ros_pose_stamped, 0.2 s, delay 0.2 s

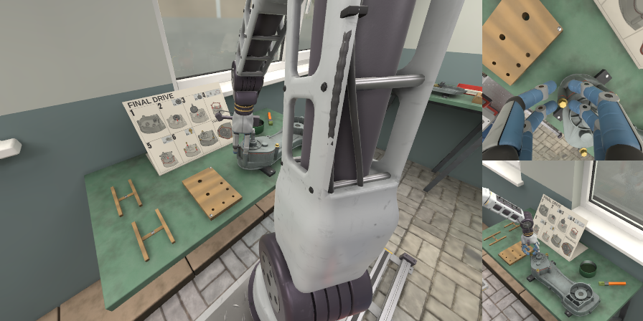R 697 -184 125, 9 1 -100, 75 -66 6, 17, tips 18 -17 147, 18 17 146, -18 17 147, -18 -17 146. Base. Head -39 40. Camera 303 136 490, 59 -48 -64, -63 -77 0
pose: {position: {x: 0.6973, y: -0.1836, z: 0.1249}, orientation: {x: 0.911, y: 0.411, z: 0.042, w: 0.013}}
gripper: {position: 0.0173}
thumb: {thumb_x: 0.0184, thumb_y: -0.0166, thumb_z: 0.1466}
index: {index_x: 0.0184, index_y: 0.0168, index_z: 0.1464}
middle: {middle_x: -0.0184, middle_y: 0.0173, middle_z: 0.1470}
ring: {ring_x: -0.0184, ring_y: -0.0171, ring_z: 0.1464}
base: {forward: 0.0000, left: 0.0000, turn_left: 0.000}
head: {pan: -0.685, tilt: 0.699}

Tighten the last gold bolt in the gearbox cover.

pose: {position: {x: 0.6905, y: -0.1808, z: 0.1240}, orientation: {x: 0.798, y: 0.602, z: 0.031, w: 0.002}}
gripper: {position: 0.0176}
thumb: {thumb_x: 0.0184, thumb_y: -0.0165, thumb_z: 0.1463}
index: {index_x: 0.0184, index_y: 0.0169, index_z: 0.1463}
middle: {middle_x: -0.0184, middle_y: 0.0173, middle_z: 0.1465}
ring: {ring_x: -0.0184, ring_y: -0.0167, ring_z: 0.1467}
base: {forward: 0.0000, left: -0.0001, turn_left: 0.000}
